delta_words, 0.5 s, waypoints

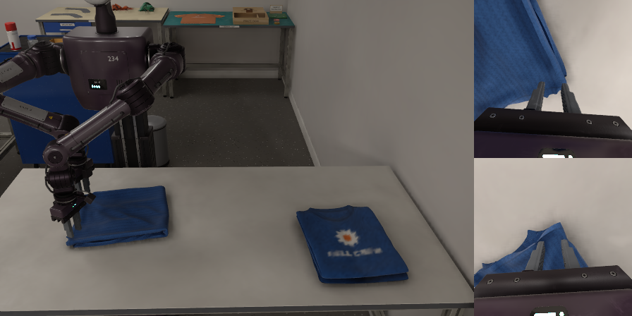R -563 899 1295, 0 100 0, 33 0 94, 29. L -525 898 1076, 0 100 0, -33 0 -94, 29. Base. Camera 1753, 1 50 87, 100 -1 0

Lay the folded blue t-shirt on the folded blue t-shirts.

R right 11 away 1 cw 25 open 16 L right 11 down 1 away 4 cw 25 open 16 B500500500
